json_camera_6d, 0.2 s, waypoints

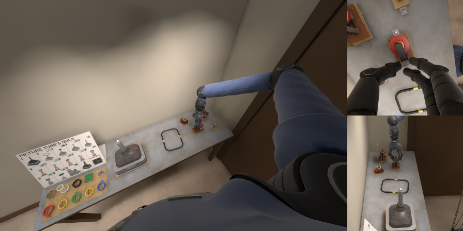R 214 87 1081, 3 69 72, 3 72 -69, 8, tips 0 -19 176, 15 18 178, -15 5 176. Base. Camera 973, 0 -66 -75
{"arm": {"position": [0.214, 0.087, 1.081], "rotation": [0.999, -0.038, -0.003, 0.026, 0.723, -0.690], "gripper": 0.008, "thumb": [0.000, -0.019, 0.176], "index": [0.015, 0.018, 0.178], "middle": [-0.015, 0.005, 0.176]}, "base": [0.000, 0.000, 0.000]}

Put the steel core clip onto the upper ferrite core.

{"arm": {"position": [0.214, 0.088, 1.082], "rotation": [0.999, -0.032, -0.008, 0.017, 0.719, -0.695], "gripper": 0.010, "thumb": [0.000, -0.021, 0.176], "index": [0.015, 0.020, 0.178], "middle": [-0.015, 0.007, 0.176]}, "base": [0.000, 0.000, 0.001]}
